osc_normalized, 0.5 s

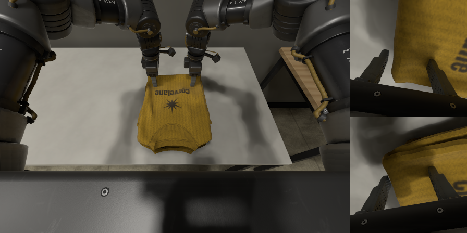R 608 -83 81, 5 0 -100, -100 0 -5, 65. L 606 95 81, 5 0 -100, -100 0 -5, 66. Base. Head 0 60. Camera 115 1 561, 50 0 -87, 0 -100 0

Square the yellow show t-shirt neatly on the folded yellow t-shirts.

[-0.038, 0.001, -0.002, -0.005, -0.019, 0.000, 0.04, -0.039, 0.000, -0.003, 0.001, -0.026, -0.002, 0.04, 0.000, 0.000, 0.000, 0.000, 0.000]
